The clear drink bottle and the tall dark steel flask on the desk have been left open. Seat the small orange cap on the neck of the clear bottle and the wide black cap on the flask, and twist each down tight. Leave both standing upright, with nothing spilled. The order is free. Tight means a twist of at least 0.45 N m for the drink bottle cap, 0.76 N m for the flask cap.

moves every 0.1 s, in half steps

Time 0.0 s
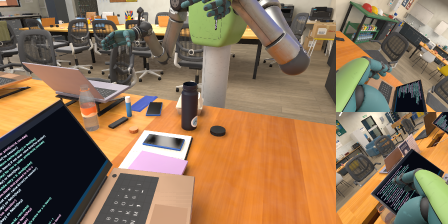C527 R445541502493532405400491504096t515488623i521606624m504606625r487607622l472604602e496583609 L521503409413531462462504592096t515512623i521394624m504394625r487393622l472396602e612550438

Lr500501500
R513502493502496504500t500506501i500494501m500494500r500494500l500496502 L512510499500504500500t500499500i500501500r500504500l500503501
R533506484505490508500t500511501i500489501m500488500r500488500l500491504 L530526498500512498500t500490503i500505502m500503501
R552510474507486513500t500507502i500496501m500496500r500494500l500495502 L548540498500518498500t500498501i500502501m500503500r500502500l500501501e620490531
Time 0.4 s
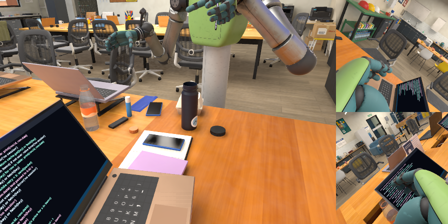C527 R450542500497534406401487499086t515496624i521597626m504598625r488598622l472598605e496583610 L525507409411532467467505594096t515507624i521397625m504395626r488397622l472399603e619551440

R562514468509484517500t500516502i500492501m500495500r500494500l500496502 L556548500502524496500t500499501i500502501m500503500l501502501e635488548
R569514467509480519500t500503500i500497500m500497500l500504499 L560552502502526496500e613518574
R573514465511478519500t500508500i500495500l500499501 L562556501502528496500l500500501e577552598
R577516460511478519500t500493498i500502499l501498501 L568564499502528496500l500500501e568556611
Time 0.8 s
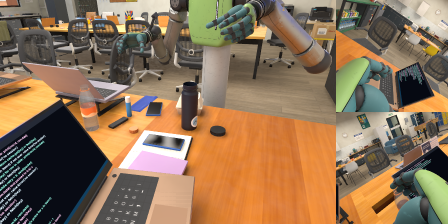C527 R466546492505541409405474483075t515504625i521593626m504595625r488595622l472598605e497583610 L538519410407535487487503599096t515509624i521398625m504397625r488397622l472399604e643555456

R581516458511478521500t500499500i500499500m500498500l501498501 L577566496500528496500l500499500e579522606
R585518456513476521500t500496499i500501500m500499500l500498501 L578568498500530496500l500499500e589488597
R590520454514474523500 L580570498502532496500e588466585
R590520454512474523500 L580568498502532496500e573460570
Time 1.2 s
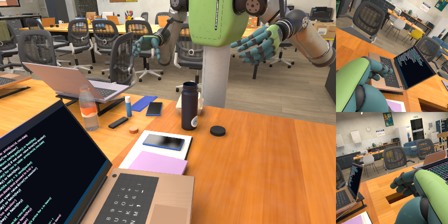C527 R485551483513551415415461463079t515500624i521594626m504594625r488595622l472596607e496584605 L555534410408538509510503599095t515508624i521398626m504397625r488397622l472398604e661555477

R589518456512474523500 L580568498500532494500e550470556
R587518456512474523500 L578568498500532494500e523494544
R588518454513474521500 L572566497502532496500
R590518454513474521500 L568562501502530498500
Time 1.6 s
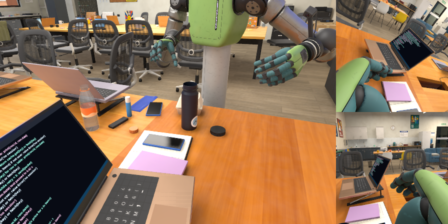C527 R505555473519562424432452445079t515499624i521594626m504594625r488595622l472595607e495584595 L572548410414540530533501594095t515508624i521398626m504397625r488397622l472398604e668552487

R592518455514474523500e491496437 L560554500500526498500
R590518454512476523500e491494433 L548544501500522496500
R588518454513476521500 L534532500500516496500
R590520454512474523500 L524522500500512498500
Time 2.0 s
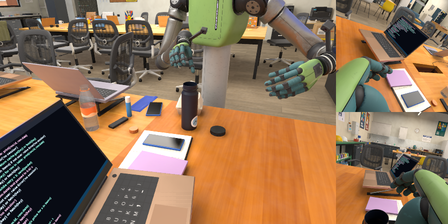C527 R522559464520571433449449431079t515499624i521594626m504594625r488595622l472595607e494584580 L582557411419542541545500589095t515508624i521398626m504397625r488397622l472398604e666555488

R587522456512474523500 L512512499
R587526456513474521500 L504506500500502498500
R585536458513474521500e505482432
R581546460512474523500e505480436 L500500500
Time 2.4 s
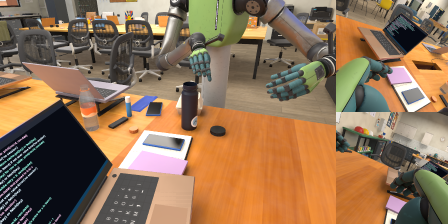C527 R543567454519582445476450417079t515499624i521594626m504594625r488595622l472595607e496580565 L583558411421542544548500588095t515508624i521398626m504397625r488397622l472398604e666555488

R564560469512476523500e501482454
R546576477513476521500e492484469
R525588486513476521500
R509592491513476521500
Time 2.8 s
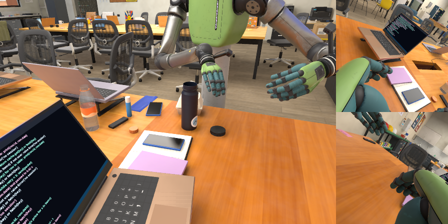C527 R552585449513589457501456410079t515499624i521594626m504594625r488595622l472595607e495577557 L583558411421542544548500588095t515508624i521398626m504397625r488397622l472398604e666555487

R501586492511478519500
R501572490509482515500
R503556490507486513500e487486483
R503538492505490508500e491488483
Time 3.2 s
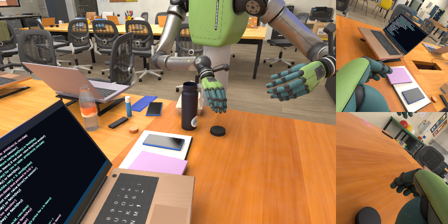C527 R552599448508593464517463409079t515499624i521594626m504594625r488595622l472595607e491574554 L583558411421542544548500588095t515508624i521398626m504397625r488397622l472398604e666555487

R500522496e495494492
R500508498e498498496
R500500500500500500500
hold
R500500500t500502500m500499500r500499500l500499501
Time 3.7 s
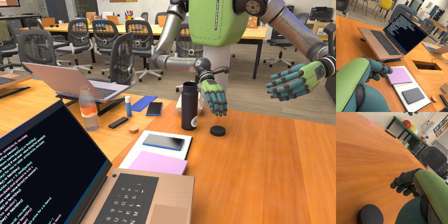C527 R552601447507593465518464409079t515499624i521594626m504594625r488595622l472595607e490573553 L583558411421542544548500588095t515508624i521398626m504397625r488397622l472398604e666555487

R500508494506500502500t500503500r500498500
R503516488514500503500t500508501i500498500m500498500e496480470
R503526482520500503500t500501500m500499500e494466449
R504536478526500506500t500499500e502462442
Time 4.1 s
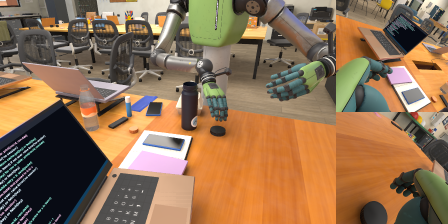C527 R553606445505597475519475405073t515504625i521593626m504592625r488593622l472594607e490569547 L583558411421542544548500588095t515508624i521398626m504397625r488397622l472398604e666555487

R504540478530500506500
R503542480530500506500t500498500
R503540486526500506500
R503536492522500506500
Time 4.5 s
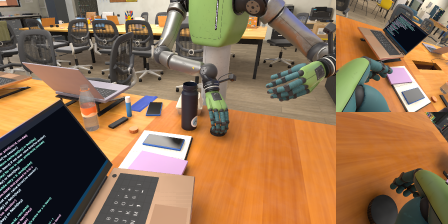C527 R553615442501600496520496402076t515501625i521592626m504592625r488593622l472594607e495563536 L583558411421542544548500588095t515508624i521398626m504397625r488397622l472398604e666555487

R500528496514500503500
R500522498
R500512500
hold
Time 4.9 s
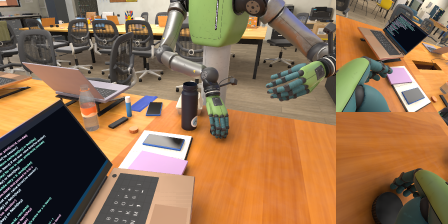C527 R553619442500600500520500402076t515501625i521592626m504592625r488593622l472594607e498563534 L583558411421542544548500588095t515508624i521398626m504397625r488397622l472398604e666555487

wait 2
Rt500503500i500497500m500496500r500496500l501490502
Rt500504500m500495500r500495500
R500500500500502500500i500497500m500495500r500495500l500491501
Rt500504500i500497500m500495500r500495500l500495500
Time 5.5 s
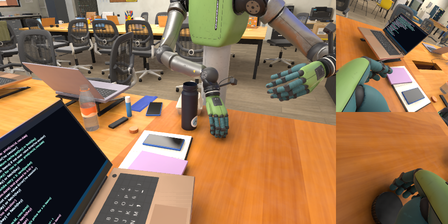C527 R553619442500600500519500402069t515505625i521590626m504588625r488588622l473584609e498563534 L583558411421542544548500588095t515508624i521398626m504397625r488397622l472398604e666555487

Rt500504500i500497500m500495500r500495500l500495500
Rt500504500i500497500m500495500r500495500l500495500
Rt500504500i500497500m500495500r500495500l500495500
Rt500504500i500497500m500495500r500495500l500495500
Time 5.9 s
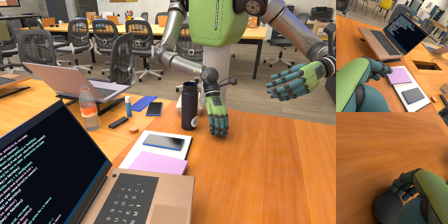C527 R553619442500600500519500402060t515509625i521586626m504582625r488582622l473578609e498563534 L583558411421542544548500588095t515508624i521398626m504397625r488397622l472398604e666555487

Rt500499500i500496500m500498500r500495500l500495500
Rt500499500m500501500r500495500l500495500
Ri500496500m500501500r500495500l500495500
R500496500i500496500r500495500l500495500
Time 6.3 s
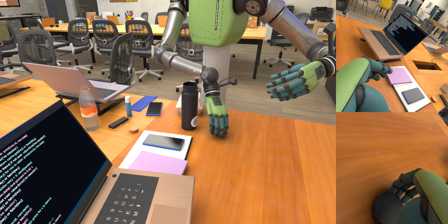C527 R553619442500600500519500402059t515508625i521582626m504582626r488576622l472572609e498563534 L583558411421542544548500588095t515508624i521398626m504397625r488397622l472398604e666555487

R500476500500498500500i500496500r500495500l500495500
R500452500498494500500i500500499r500498500l500499500
R500436502494484502500t500508500i500498500m500498500r500503500l500509500e467476492
R500430502488472503500t501516499i500495499m500496499l500510500e454470493
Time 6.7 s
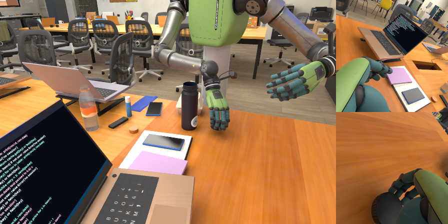C527 R553610442499600498525498403058t515508625i521581625m504582626r488573622l472570609e494560533 L583558411421542544548500588095t515508624i521398626m504397625r488397622l472398604e666555487

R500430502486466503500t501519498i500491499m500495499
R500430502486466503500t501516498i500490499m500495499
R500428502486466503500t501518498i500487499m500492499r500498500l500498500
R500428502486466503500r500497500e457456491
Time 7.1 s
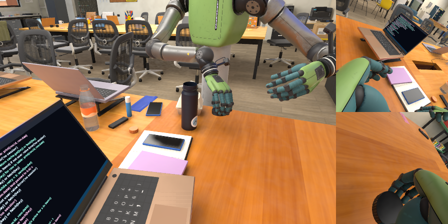C527 R553594442499599486549489413054t515511624i521581625m504581625r488576622l472577609e485553532 L583558411421542544548500588095t515508624i521398626m504397625r488397622l472398604e666555487

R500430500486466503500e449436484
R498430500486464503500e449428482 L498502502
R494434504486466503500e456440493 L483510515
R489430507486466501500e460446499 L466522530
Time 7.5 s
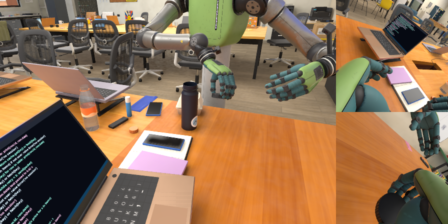C527 R553579442501597475570481431048t517513624i521574625m504579625r487577622l472575609e475540529 L582559412421542544548500588095t515508624i521398626m504397625r488397622l472398604e665555488

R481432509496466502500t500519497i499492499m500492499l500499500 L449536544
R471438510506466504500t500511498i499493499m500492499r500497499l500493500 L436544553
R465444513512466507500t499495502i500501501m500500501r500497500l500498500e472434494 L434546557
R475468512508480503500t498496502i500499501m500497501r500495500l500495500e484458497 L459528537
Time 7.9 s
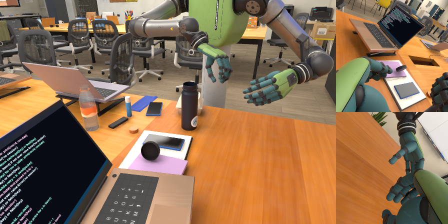C527 R547565445504597476586484451020t516532622i520565624m504569624r488571621l472571609e468526528 L569568423421542544548500588095t515508624i521398626m504397625r488397622l472398604e663560495

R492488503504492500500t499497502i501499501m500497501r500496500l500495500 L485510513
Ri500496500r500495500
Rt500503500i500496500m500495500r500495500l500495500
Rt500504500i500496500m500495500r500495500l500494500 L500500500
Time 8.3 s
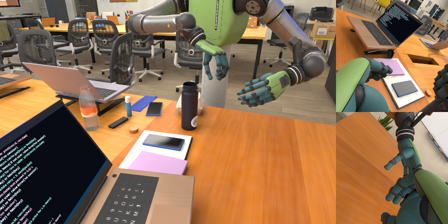C527 R546564445505597478587485454020t515529624i521563625m504566625r488566622l472566609e467524528 L567569425421542544548500588095t515508624i521398626m504397625r488397622l472398604e663561495

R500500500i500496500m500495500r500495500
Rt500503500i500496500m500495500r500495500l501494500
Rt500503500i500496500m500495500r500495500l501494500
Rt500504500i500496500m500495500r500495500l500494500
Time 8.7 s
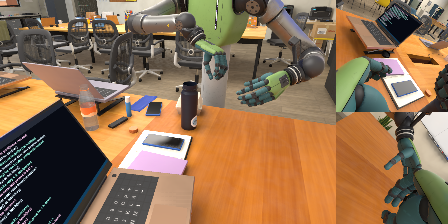C527 R546564445505597478587485453011t515533624i521558625m504560625r488559622l472558609e467524528 L567569425421542544548500588095t515508624i521398626m504397625r488397622l472398604e663561495

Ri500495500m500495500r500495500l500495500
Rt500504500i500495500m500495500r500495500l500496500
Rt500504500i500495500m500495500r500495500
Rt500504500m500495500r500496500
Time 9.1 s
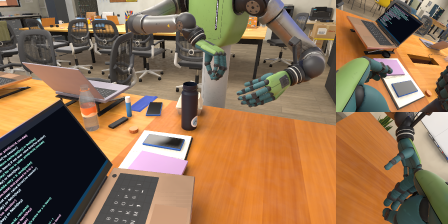C527 R546564445505597478587485453001t515537624i521553626m504554626r488553622l472553609e467524528 L567569425421542544548500588095t515508624i521398626m504397625r488397622l472398604e663561495

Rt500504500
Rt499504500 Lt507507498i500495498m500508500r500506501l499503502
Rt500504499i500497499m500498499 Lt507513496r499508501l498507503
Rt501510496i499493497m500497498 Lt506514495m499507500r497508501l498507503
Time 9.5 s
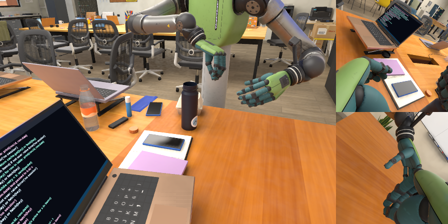C527 R546564445505597478587485453000t515540625i521552626m504550625r488551622l472553609e467524528 L567569425421542544548500588096t520514622i521397625m504403625r487402622l471401605e663561495

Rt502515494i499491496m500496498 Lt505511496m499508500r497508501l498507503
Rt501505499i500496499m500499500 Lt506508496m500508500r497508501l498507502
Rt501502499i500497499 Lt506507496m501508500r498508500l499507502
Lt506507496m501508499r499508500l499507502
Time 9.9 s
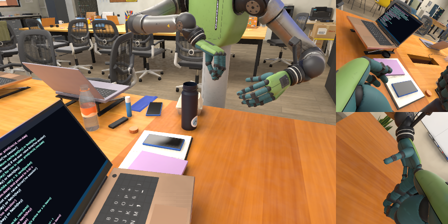C527 R546564445505597478587485453000t515542624i521551626m504549625r488551622l472553609e467524528 L567569425421542544548500588096t527525618i521397625m504412625r484412623l469411609e663561495

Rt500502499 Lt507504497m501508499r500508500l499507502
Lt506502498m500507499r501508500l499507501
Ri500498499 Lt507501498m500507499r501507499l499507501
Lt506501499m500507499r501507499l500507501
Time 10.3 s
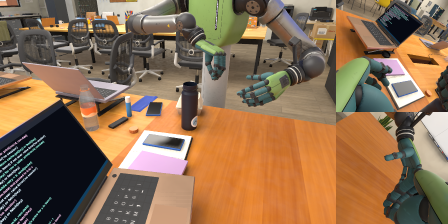C527 R546564445505597478587485453000t515541624i521551625m504549625r488551622l472553609e467524528 L567569425421542544548500588096t535529615i521397625m504422624r484421623l468420610e663561495

Lt505500499m500507498r501507499l500507501
Lt505501499m500507498r501507499l500507500
R496494504t501502500i499498500m500502500r500502500l500502500 L494498496498500498500t511502496i501493498m500512496r502512497l503511500
R485478513498500498500t500489502i500512503m500511502r499514502l498512502 L482496479493498491500t510502496m500511495r502512497l504511499
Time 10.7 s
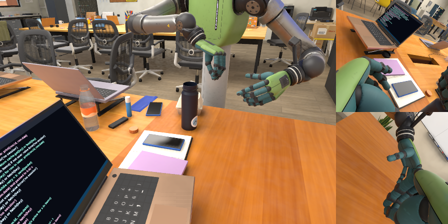C527 R546563445505597478587485454000t515541624i521552626m504549625r488551622l472553609e466524528 L567569424421543543548500588096t544526615i521395625m504432622r485431621l468429611e663560495

R470460522494498494500t500470503i501526503m499530503r499533502l498532501 L467494459487496485500t512503494m500511495r502512496l504510499
R453442533489494485500t501463501i500537501m500539501r500536501l499535499 L450492440484494479500t512501494i500498499m500511494r502511495l504510498
R439434540482490477500t500468498i500533497r501525499 L439490429478492474500t511500496m501510494r501511495l504510497
R427442541478490472500m501515498r501511498l501515496 L433496429476492472500t509499497m501510494r501511494l504510497
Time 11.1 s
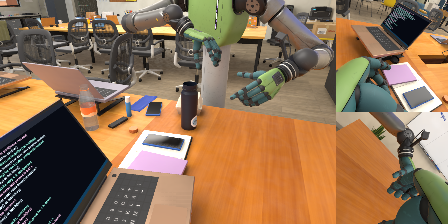C527 R537552452516594470587472459065t515507626i521587628m504587627r487587624l470589610e457525539 L557568412427559534545504589094t559528608i522390622m505446614r488446615l473443609e662555478

R417450538478490470500m500509498r500508498l502508497 L427506432476492472500t508500496m500509493r501510494l504510496
R408462529480490472500 L422518442476492472500t511502492m500509492r502510493l504509496
R402472525480490472500m500504499r500505499 L421530452476492472500t511502491m499508492r502509493l504509495
R398480523478488470500 L419540460476492470500t510500494m499508492r502509492l504509495
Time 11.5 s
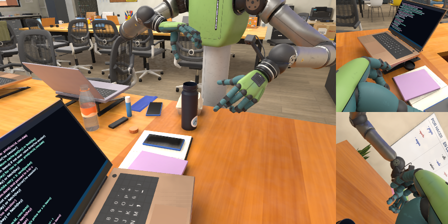C527 R518542458537583457581449471081t515499624i521595625m504595625r487595622l472596607e450537558 L541573399440578518542511590088t572527602i522390622m505458605r489459607l477456604e651550458

R396484521478488470500e504552552 L416548468476492470500t508499495m500507491r503508492l505508494
R398488519480490472500e507538539 L418552476476492472500t507499495m501507491r501508492l504508494
R398488519480490472500e512534525 L417558484476492472500t509500492m501506491r500507491l504507493
R396490519478490472500e513528511 L415562486476492472500t509498493m501505491r500507491l504507493
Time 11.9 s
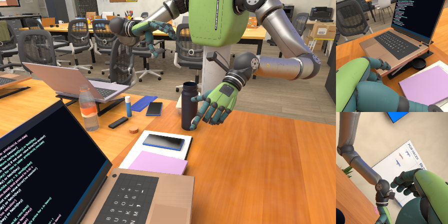C527 R496538463556565448570429488082t515499624i521595625m504595625r487596621l472596606e452547567 L524584392458591500540518590081t582525595i522390622m505466594r492469597l481466597e629561452

R401490517480490472500 L415560488476492472500t507498495m500505491r500506491l503505494
R409490515482490475500 L419560488478492472500t507498494m500504490r501505491l503503495
R419492512484492479500 L426556491480492474500t508497493r500504492l503501496
R431494509485492483500 L436548493482494479500t509497491m500500494r500502493l503500497
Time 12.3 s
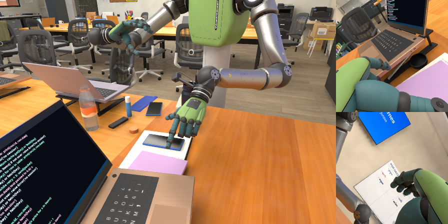C527 R478535466569546444557418502082t515499624i521595625m504595625r487596621l472596606e454550565 L508595389475596485539524589076t591522589i522390622m505471583r492475587l482472590e606568454

R447494508489494485500 L448538494483496483500t508497493m500499496r500501495l503500497
R464496505493496489500e510500479 L464530495489496487500t507497492m500499496r500500495l503500497
R478498502496498494500e509502483 L476520496493498491500t506498492m500498497r500500495l503500497
R492500499498498498500 Lt506500491m500498497l502500497
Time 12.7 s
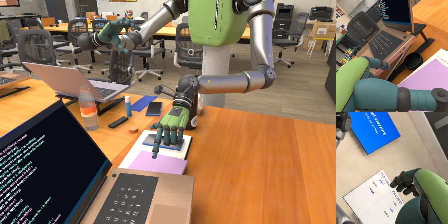C527 R467533468575534444548413511082t515499624i521595625m504595625r487596621l472596606e456549561 L498603387487596474539529587071t602516578i522390622m505470577r492476581l482473585e594569455

L498502500t505498493m500498497r500499496l502500497
Lt505498492m500498496r500499496l502500497
Lt506499489r499499496l503500497
L500502498502500500500t505497491m500498497r499499496l503499497
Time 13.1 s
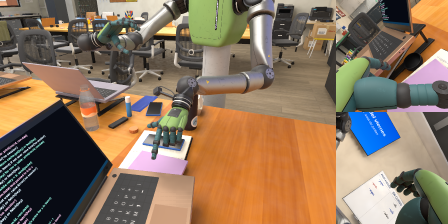C527 R467533468576534444548413512082t515499624i521595625m504595625r487596621l472596606e456549560 L498604387488596473540530587068t609512569i522390622m505468572r492475576l482474581e593570455

L501510492506498496500t505497491m500498497r499499496l503499497
L501520486512496495500t505498488m500498497r500499497l502499497
L501530480519496493500t504497490m500498497r500498497l502500496
L504534472523496492500t505496488m500498497r500498497l502500496
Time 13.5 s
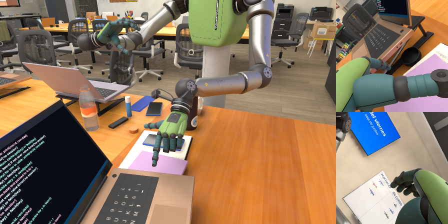C527 R467533468576534444548413512082t515499624i521595625m504595625r487596621l472596606e456549560 L498608385492598481539521590064t616506556i522390622m505465569r492473572l482473577e590568454

L502536472523494490500t504496489m500497498r499498497l502499496
L500536474521494491500t503497491m500497498r499498497l502499497
L500538478514498495500t503498487m500497498r499498497l502499497
L501538480506500496500t503497486m500497497r499498497l502499496
